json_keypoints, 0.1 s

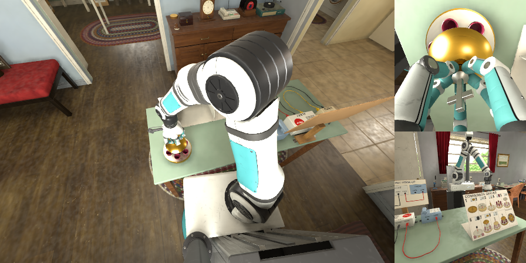R 401 254 143, 0 0 -100, 66 -76 0, 18, tips 0 -17 146, 16 -5 146, 10 14 146, -10 13 146, -16 -6 146. Base. Camera 10 180 836, 52 -6 -85, -12 -99 0
{"arm": {"points": [401.3, 254.3, 263.0, 388.6, 268.3, 143.0, 413.5, 239.6, 143.0], "thumb": [0.0, -17.2, 145.8], "index": [16.2, -5.0, 145.6], "middle": [10.1, 14.2, 146.5], "ring": [-9.5, 13.2, 146.0], "little": [-15.6, -5.8, 146.0]}, "base": [0.0, 0.0, 0.000]}

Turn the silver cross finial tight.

{"arm": {"points": [402.3, 254.3, 264.0, 398.9, 265.3, 144.0, 404.8, 242.6, 144.0], "thumb": [0.0, -1.9, 136.6], "index": [-4.8, 2.6, 131.6], "middle": [-3.9, -5.8, 131.4], "ring": [1.9, -5.7, 131.9], "little": [5.5, 3.2, 131.9]}, "base": [0.0, 0.1, 0.000]}
